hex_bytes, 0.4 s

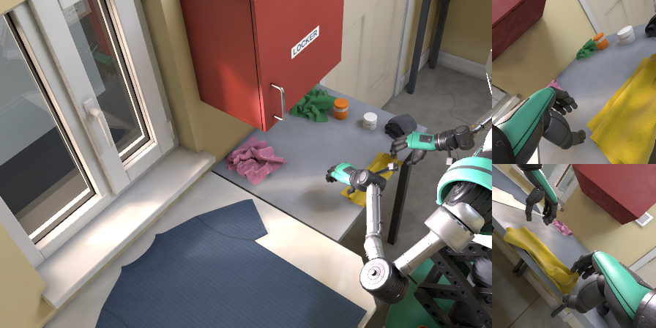R 415 1362 1234, -39 91 15, -85 -42 30, 46, tips 15 17 124, 21 77 125, 4 77 125, -13 78 122, -28 80 109. L 201 1350 1126, -12 97 19, 47 23 -85, 46, tips 15 -16 124, 21 -77 125, 4 -77 125, -12 -78 122, -28 -80 109. Base. Camera 2169, -7 73 68, 100 9 0

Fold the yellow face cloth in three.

80080080080080080086A8008008008008008008008008008008008008008008008EA8367F776186FB196AF7FB82D8008007D28007FF7D08018007D28007FF7D0801800800800
